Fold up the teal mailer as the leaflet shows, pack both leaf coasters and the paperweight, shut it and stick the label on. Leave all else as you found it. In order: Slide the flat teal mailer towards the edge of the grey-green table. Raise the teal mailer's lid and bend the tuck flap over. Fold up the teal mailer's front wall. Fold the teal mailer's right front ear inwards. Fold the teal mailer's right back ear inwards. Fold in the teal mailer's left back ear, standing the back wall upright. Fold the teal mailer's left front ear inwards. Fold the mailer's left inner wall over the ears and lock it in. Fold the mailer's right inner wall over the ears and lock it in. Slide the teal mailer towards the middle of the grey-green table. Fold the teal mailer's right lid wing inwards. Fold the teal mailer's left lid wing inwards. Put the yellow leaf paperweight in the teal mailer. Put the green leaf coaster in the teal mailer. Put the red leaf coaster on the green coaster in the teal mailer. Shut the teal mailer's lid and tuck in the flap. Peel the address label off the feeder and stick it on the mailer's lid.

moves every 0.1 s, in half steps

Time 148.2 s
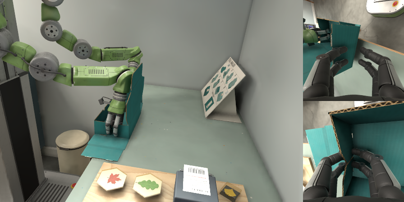C524 R467634463485596475515527595000t518490645i518503642m482501640r482488646e403562457 L478617541493573432501568573029t518522647i518477647m482479646r482521647e410564556

L497488459501518480500
L493490454502510487500i500499500
L492492453503504494500
L493492454507500499500
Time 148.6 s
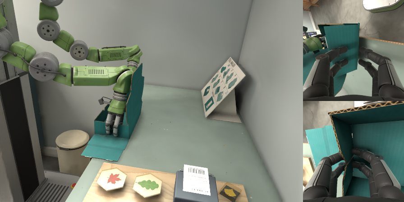C524 R467634463485596475515527595000t518490645i518503642m482501640r482488646e403562457 L477615534494574433514567573029t518522647i518477647m482479646r482521647e407565552

L494494456513498499500i500499501e478512479
L494496459517498498500
L494498464519498496500
L496498479514500498500i500500501
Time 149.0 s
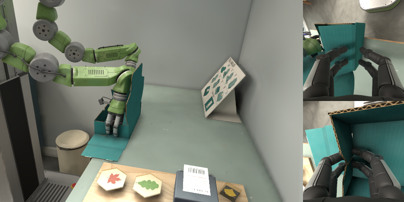C524 R467634463485596475515527595000t518490645i518503642m482501640r482488646e403563457 L476614525496582442515558580029t518522647i518477647m482479646r482521647e402567548

Li500501500
Li500499500
Li500499500
L500502497
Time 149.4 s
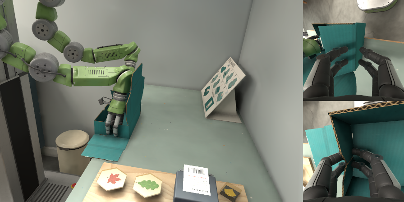C524 R467634463485596475515527595000t518490645i518503642m482501640r482488646e403563457 L475614524496583444515555582027t518522647i518479647m482479646r482521647e402567547

L500502494501500499500
L500504486511500498500
L501508477523500495500
L501510475528498495500
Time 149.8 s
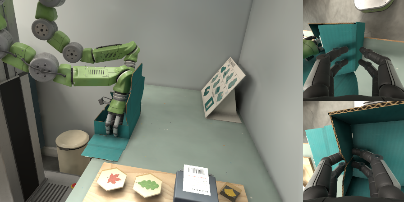C524 R467634463485596475515527595000t518490645i518503642m482501640r482488646e403563457 L476614523497587451516549586026t518522647i518480646m482479646r482521647e401567546

L499514476528498495500
R489518497 L499520479527498497500i500496502
R489512497500500503500 L498522483527498497500i500495503
R490508498 L499522487526498495500i500495503
